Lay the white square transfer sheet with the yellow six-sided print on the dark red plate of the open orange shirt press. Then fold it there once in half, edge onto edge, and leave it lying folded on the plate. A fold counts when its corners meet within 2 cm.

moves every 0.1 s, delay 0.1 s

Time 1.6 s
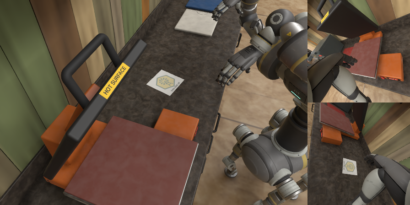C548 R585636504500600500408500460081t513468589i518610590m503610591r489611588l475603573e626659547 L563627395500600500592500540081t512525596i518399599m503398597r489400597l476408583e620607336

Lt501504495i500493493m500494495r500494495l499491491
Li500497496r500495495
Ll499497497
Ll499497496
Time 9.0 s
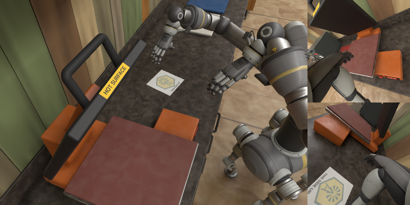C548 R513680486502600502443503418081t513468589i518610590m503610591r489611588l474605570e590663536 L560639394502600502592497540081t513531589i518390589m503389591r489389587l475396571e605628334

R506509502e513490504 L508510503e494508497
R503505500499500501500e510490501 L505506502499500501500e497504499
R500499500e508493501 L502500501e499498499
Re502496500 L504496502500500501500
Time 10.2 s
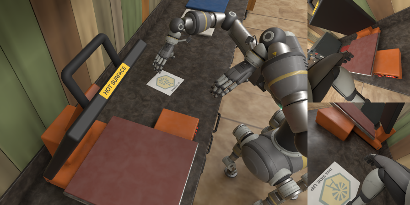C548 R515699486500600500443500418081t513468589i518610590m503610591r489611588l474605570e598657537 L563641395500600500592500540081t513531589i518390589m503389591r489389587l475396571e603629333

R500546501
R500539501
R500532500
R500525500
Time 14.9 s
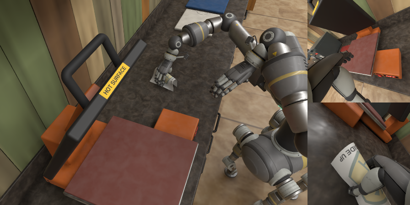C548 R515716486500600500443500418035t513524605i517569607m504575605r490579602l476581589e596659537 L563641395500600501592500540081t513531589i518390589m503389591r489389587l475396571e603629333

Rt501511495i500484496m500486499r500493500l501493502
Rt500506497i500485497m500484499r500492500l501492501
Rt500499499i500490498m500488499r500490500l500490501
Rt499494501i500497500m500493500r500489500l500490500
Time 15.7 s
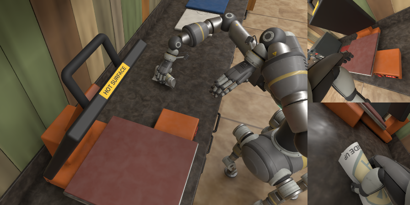C548 R515716487500600500443500418018t513525604i517554604m504558605r490556602l477557592e597659537 L563641395500600500592500540081t513531589i518390589m503389591r489389587l475396571e603629333

Rl500496500
Rr500498500l500498500
R500501500t500498500
R500498500t500495501i500505501m500502501r500504500l500504500
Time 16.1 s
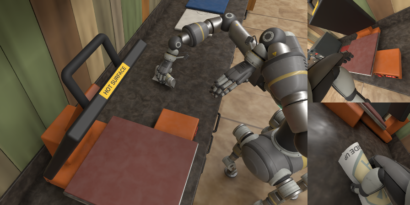C548 R515716487500600500443500418019t513524604i517554604m504558605r490551602l477553592e596659537 L563641395500600500592500540081t513531589i518390589m503389591r489389587l475396571e603629333

R500495500t500491501i500510501m500507501r500510500l500511500
R500494500t500489500i500512500m500509500r500514500l500511500
R500494500t500492500l500511500
R500492500r500507500
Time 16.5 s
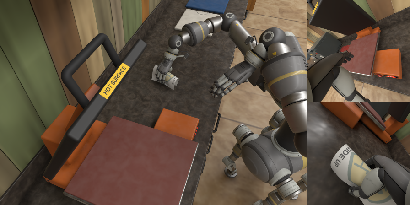C548 R515713487500600500443501418041t513513604i517566605m504566605r490565602l477566592e597659537 L563641395500600500592500540081t513531589i518390589m503389591r489389587l475396571e603629333

R499489500
R500485500
R500481500
R500477500
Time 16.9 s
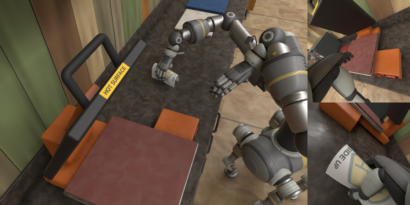C548 R515707487500600500443500418042t513512605i517567605m504567605r490567602l477568592e598658537 L563641395500600500592500540081t513531589i518390589m503389591r489389587l475396571e603629333

R500476500
R500475500
R500477500
R500483500
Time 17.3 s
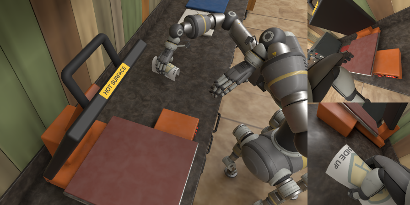C548 R515695487500600500443500418042t513512605i517567605m504567605r490567602l477568592e598657537 L563641395500600500592500540081t513531589i518390589m503389591r489389587l475396571e603629333

R500489500
hold
hold
R496491491 L496503489500502500500
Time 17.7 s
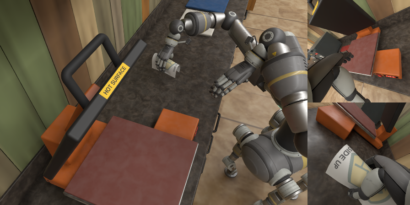C548 R515693486500600500443501418042t513512605i517567605m504567605r490567602l477568592e597657537 L563641394500600500592500539081t513531589i518390589m503389591r489389587l475396571e603629333

R493481479500501500500 L492506476500505500500
R493478465500503500500 L488510463500508500500
R496478458500507500500e454555480 L486511458500510500500
R499483454500513500500e453553473 L485511455500510500500
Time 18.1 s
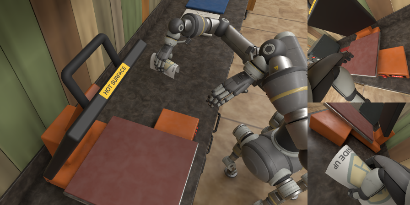C548 R513683471501600500436500423042t513512605i517567605m504567605r490567602l477568592e583673532 L557645378500600500596500527081t513531589i518390589m503389591r489389587l475396571e607637321

R502487451500517500500 L485512454500510500500
R505489448500518500500 L486512454500510500500
R506491447500518500500 L486511454500510500500
R507492448500519500500 L485511454500509500500e519519478
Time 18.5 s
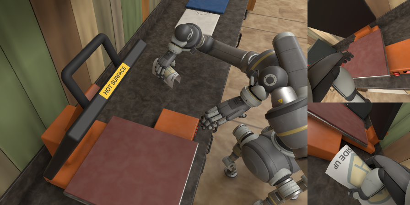C548 R515679451500600500420501440042t513512605i517567605m504567605r490567602l477568592e565684517 L552650360500600500599500514081t513531589i518390589m503389591r489389587l475396571e614648308

R506492448500519500500e466497458 L485512454500509500500
R505492447499518500500e470485460 L486512455500510500500
R504495447499518500500e474477461 L485513455500510500500
R501496448500518500500e477472459 L485512455499510500500
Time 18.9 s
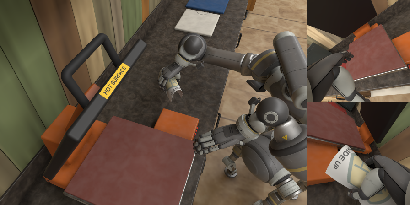C548 R517676424500600500405500468042t513512605i517567605m504567605r490567602l477568592e551679499 L544656337501600501600499497081t513531589i518390589m503389591r489389587l475396571e621656301

R499496448500518500500e480469457 L486511455499510500500
R497497448499516500500e485468456 L485511455500510500500
R495500448499513500500e489469455 L486511457500510500500
R492501448500512500500e493468454 L489508466500507500500
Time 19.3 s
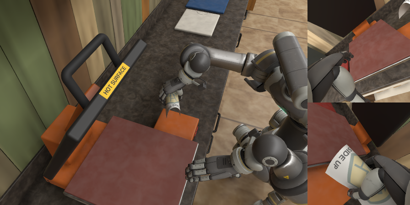C548 R516675404500600500401500489042t513512605i517567605m504567605r490567602l477568592e544665479 L539660320501600500599499484081t513531589i518390589m503389591r489389587l475396571e623661299

R490502448500511500500e498466453 L492506477500505500500
R488502449499511500500e501473451 L496503489
R487503450499511500500e502486446 L500501497
R486506450500511500500e504495441 L500501500499500500500
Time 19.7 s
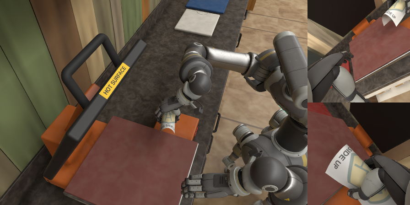C548 R510675381501600500400501506042t513512605i517567605m504567605r490567602l477568592e544654456 L537661313501600500598500479081t513531589i518390589m503389591r489389587l475396571e623661299

R486507451500511500500e509497441
R490511461500509501500
R493515473500506501500
R495521484499503500500
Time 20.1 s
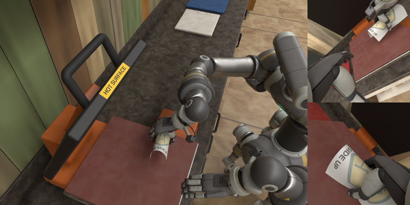C548 R506681363500600500402500521042t513512605i517567605m504567605r490567602l477568592e548654435 L537661314500600500598499479081t513531589i518390589m503389591r489389587l475396571e623661299

R496523491
R498522496
R500518498t500499500i500501500m500501500r500501500l500502500
R500511500t500495500i500504500m500505500r500505500l501504500
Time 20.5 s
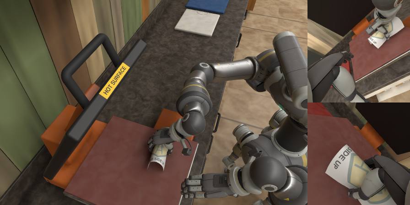C548 R505690361500600499402500521043t513512605i517567605m504567605r490567602l477569592e547659433 L537661313501600500598499479081t513531589i518390589m503389591r489389587l475396571e623661299

Rt500492500i500508500m500508500r500508500l500507499
Rt500489500i500510500m500510500r500510500l500507499
R501499500t500489500i500511500m500511500r500511500l500508498
Rt500488499i500511500m500511500r500511500l500508497
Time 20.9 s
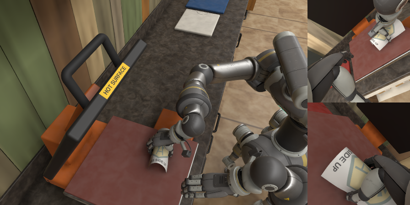C548 R505690361500600499402500521064t513501605i517578605m503577605r490578603l477578591e547660433 L537662314501600500598499479081t513531589i518390589m503389591r489389587l475396571e623661299

Rt500489499i500510500m500512500r500509500l500509496
Rt500489498i500510498m500511499r500511498l500510494
Rt500489496i500510496m500511497r500512496l500511493
Rt500489495i500511494m500511495r500511495
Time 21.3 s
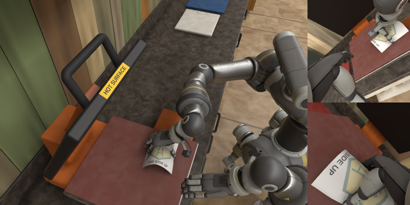C548 R505690361500600499402500521081t513488603i517589604m503591604r490591601l477588586e547660433 L537662314501600500598499479081t513531589i518390589m503389591r489389587l475396571e623661299

Rt502489493i500513492m500512493r500509495l499510492
Rt500489493i500514491m500511492r500508494l498511490
Rt497489491i500513490m500511491r500510493l498512488
Rt499491492i501511490m500509493r500509494l498509491
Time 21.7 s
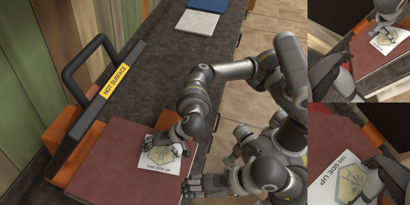C548 R505690361500600499402500521081t513474595i517603597m503605595r489603594l476598578e547660433 L537662314501600500598499479081t513531589i518390589m503389591r489389587l475396571e623661299

Rr500508494
Rr500505496l499503496
Rl499503496
hold
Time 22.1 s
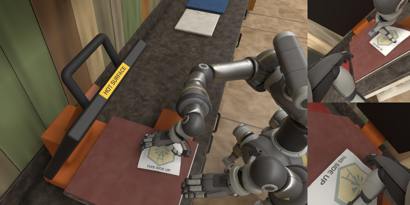C548 R505690361500600499402500521081t513469589i518610590m503611591r489611588l475603572e547660433 L537662314501600500598499479081t513531589i518390589m503389591r489389587l475396571e623661299

R500499500
hold
hold
hold
R500493500
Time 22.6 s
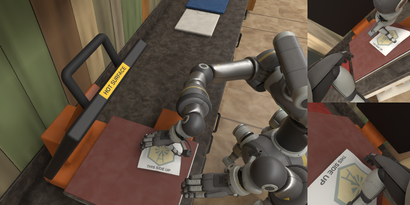C548 R505690361500600499402501521081t513469589i518610590m503611591r489611588l474605570e547660433 L537662314501600500598499479081t513531589i518390589m503389591r489389587l475396571e623661299

R500486500
R500479500
R500476501
R501474505499496500500e501484506
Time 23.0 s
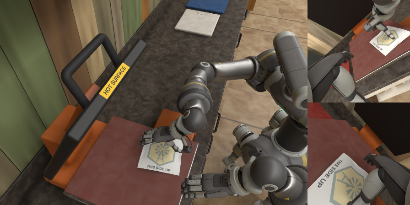C548 R505680361500600499402501520081t513469589i518610590m503611591r489611588l474605570e548656432 L537662313501600500598499479081t513531589i518390589m503389591r489389587l475396571e623661299

R502474510498492499500
R502482514497487498500
R502492514496484498500
R501497516496483498500
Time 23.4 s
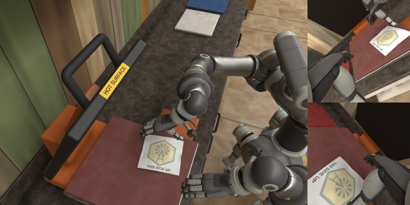C548 R506674366503600495400503502081t513469589i518610590m503611591r489611588l474605570e546653442 L537662313501600500598499479081t513531589i518390589m503389591r489389587l475396571e623661299

R502497517496482498500
R503496517495482498500
R503497517495482497500
R502498518496482497500e497507530
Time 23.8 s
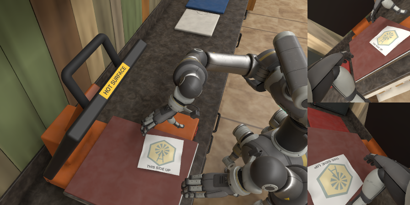C548 R507672373508599490403505474081t513469589i518610590m503611591r489611588l474605570e543657457 L537661314501600500598499479081t513531589i518390589m503389591r489389587l475396571e623661299

R502498517496482498500e498506527 L498501501
R503497517496482498500 L493501510
R503497517496483497500 L486502522
R502497518495483497500 L478505533
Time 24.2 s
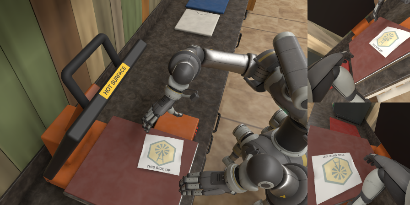C548 R509671382516598486416506446081t513469589i518610590m503611591r489611588l474605570e543661468 L532662320501600500598499479081t513531589i518390589m503389591r489389587l475396571e619661301

R502498517495482498500 L473507539
R502498517496482498500 L471507542e474496521
R502497516496482498500 L471507542e474495523
R503497517496482497500 L471506542e474496526
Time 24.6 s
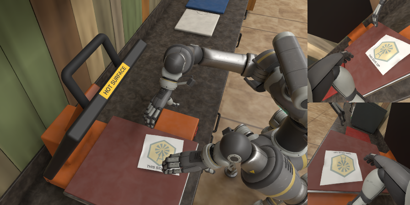C548 R510670389523596485435504424081t513469589i518610590m503611591r489611588l474605570e543665476 L519666339501600500598499479081t513531589i518390589m503389591r489389587l475396571e608660310

R502498517496482497500 L471507542e474497528
R502498517495483498500 L472507541e475497530
R502498516496484498500 L474506539e477497531
R502497513497486498500 L479504532
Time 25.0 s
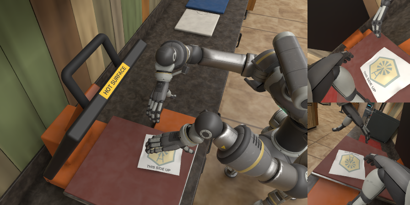C548 R511668397530594486456500410081t513469589i518610590m503611591r489611588l474605570e544668480 L507668356501600500598499479081t513531589i518390589m503389591r489389587l475396571e596658323

R502499508498490499500 L485504522
R501500503499495499500 L492502510
L498500503
R501499500500500500500 L500500500
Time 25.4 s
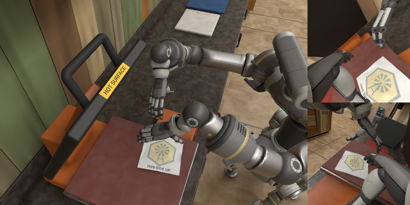C548 R512668398532594486462499407081t513469589i518610590m503611591r489611588l474605570e544669480 L504669361501600500598499479081t513531589i518390589m503389591r489389587l475396571e593658329

hold
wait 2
R500501499
hold
hold
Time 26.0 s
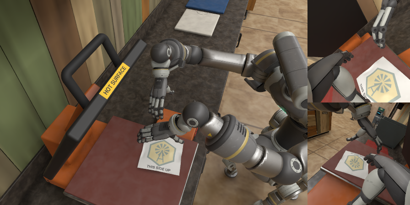C548 R512668398532594486462499407081t513469589i518610590m503611591r489611588l474605570e544669480 L504669361501600500598499479081t513531589i518390589m503389591r489389587l475396571e593658329

hold
Ri499499501m500499500
Rt500504504i498495505m500484506r500493504l500499501
Rt501511509i496488510m500450502r500461509l501483514
Rt501516512i496482512m501433482r501431491l505449515
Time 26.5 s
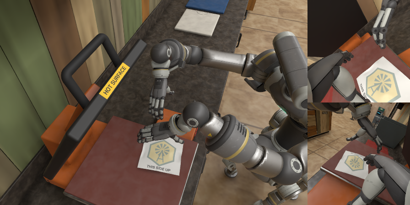C548 R512668398532594486462499407081t513475595i515603596m503579597r489588596l475595580e544669480 L504669361501600500598499479081t513531589i518390589m503389591r489389587l475396571e593658329

Rt502516510i497484509m502445467r502434471l507433490
Rt502511506i498489505m502473471r502461462l506446466
Rt499506503l503477466
Rt498503501m500498495l500497483
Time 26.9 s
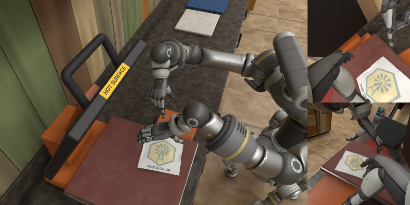C548 R512668398532594486462499407063t515488603i513589603m505538565r491534561l482533557e544669480 L504669361501600500598499479081t513531589i518390589m503389591r489389587l475396571e593658329

Rm500499497r500499495l501500495
Rl500500496
hold
Rr500500499
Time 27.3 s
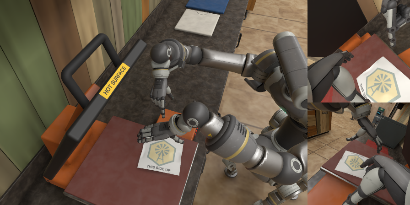C548 R512668398532594486462499407061t513489603i513589604m505537563r492533556l482533550e544669480 L504669361501600500598499479081t513531589i518390589m503389591r489389587l475396571e593658329

hold
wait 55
L501510501
L501523502
L501534502
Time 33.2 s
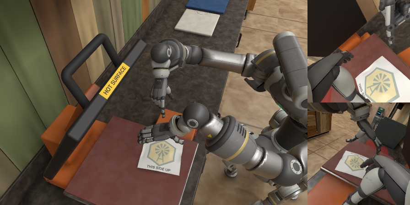C548 R512668398532594486462499407061t513489603i513589604m505537563r492534556l482533550e544669480 L505674361501600500598499479081t513531589i518390589m503389591r489389587l475396571e593661327

L501538502500499500500
L502534502e504517491
L501527501
L500522501
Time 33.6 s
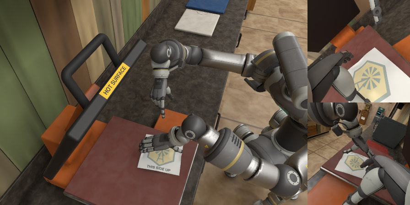C548 R512668398532594486462499407061t513489603i513589604m505537563r492534556l482533550e544669480 L505689362501600500598499480081t513531589i518390589m503389591r489389587l475396571e595669324

L500518500
L500510500
L500503500
hold
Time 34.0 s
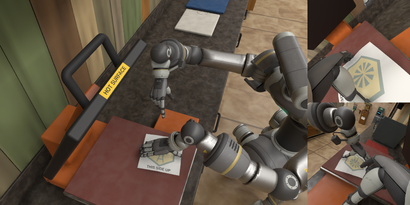C548 R512668398532594486462499407061t513489603i513589604m505537563r492534556l482533550e544669480 L505694362501600500598499480081t513531589i518390589m503389591r489389587l475396571e595672323

hold
hold
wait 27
L499501500
L499502500
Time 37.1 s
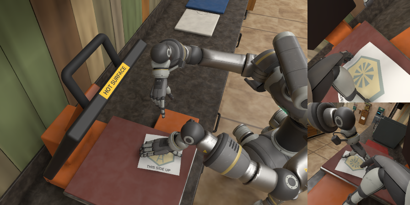C548 R512668398532594486462499407061t513489603i513589604m505537563r492534556l482533550e544669480 L505694362501600500598499480081t513531589i518390589m503389591r489389587l475396571e595672323

L499503501
L500504500
L500504500
L500504500
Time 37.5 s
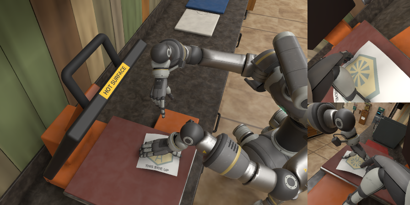C548 R512668398532594486462499407061t513489603i513589604m505537563r492534556l482533550e544669480 L505695362500600500598500480081t513531589i518390589m503388590r489389587l475396571e595673323

L500505500m500501501
L499500500500500500500
L499500500m500502502
hold
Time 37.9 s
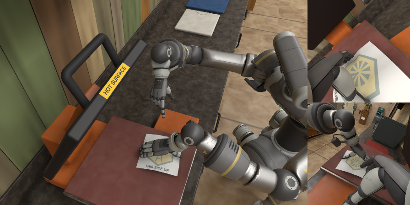C548 R512669398532594486462499407061t513489603i513589604m505537563r492534556l482533550e544669480 L505695362500600500598500480081t513531588i518390589m503389590r489389587l474396571e595673323

hold
Lm501502502
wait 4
L500501500500500499500t500498502i500502502m500504503r500501502l500501502
Lt500497503m500502501r500505504l501503503
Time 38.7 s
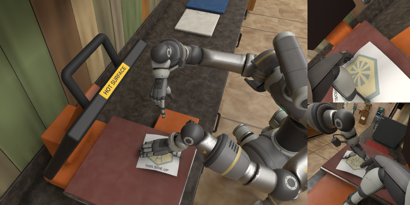C548 R512668398532594486462499407061t513489603i513589604m505537563r492534556l482533550e544669480 L505695362500600500598500480081t513531589i518390590m503389591r489389588l475396571e595673323

Lt500490507i500505504m500505502r500506505l501503504
L500502499t500483510i500509505m500507503
Lt500480512i500511506m500508504
L500503500t500481511r500502501l500501501
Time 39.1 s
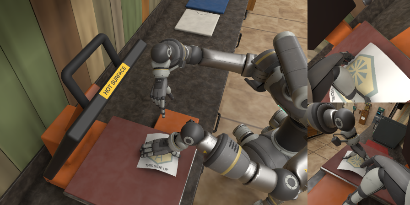C548 R512668398532594486462499407061t513489603i513589604m505537563r492534556l482533550e544669480 L505694362500600500598500480081t513524594i517397594m503395593r489395593l475399575e595673323

Lt500483509i500507504m500504502r500502501l501502502
L499505500t501482508i500506503m500503502r500502502
L499505499t501482507i500507503m500503502r500503502l501502502
L499505499t501482506i500507503m500504502r500503503l500503503
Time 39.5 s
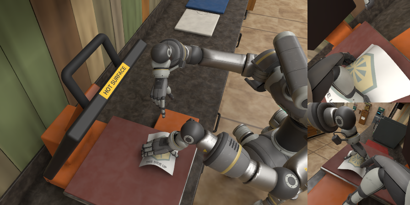C548 R512669398532594486462499407061t513489603i513589604m505537563r492534556l482533550e544669480 L505693362501600500598499480081t512517599i517403597m503399596r489397594l476401577e595672324

L499504499t501482506i500507503m500504502r500504503l500503503
L499504500t501482505i500506503m500504502l500503503
L499504500t501483504i500506503m500503502r500503502l500503502
L498504500t501483504i500506503m500503502r500503502l500503502
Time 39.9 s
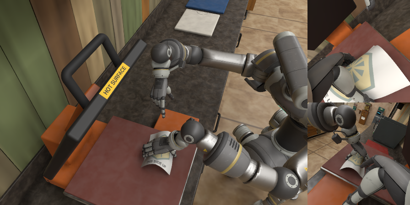C548 R512668398532594486462499407061t513489603i513589604m505537563r492534556l482533550e544669480 L505692362501600500598499480081t512509602i517409600m503404599r490401597l476405580e595672324

L498504500t501483503i500506502m500504502r500503502l500503502
L498504499t501483503i500505502m500504502r500504502l500502502
L499504499t501482502i500505502m500504502r500504502l500503502
L499503500t501476502i500511505m500510505r500506503l500505504
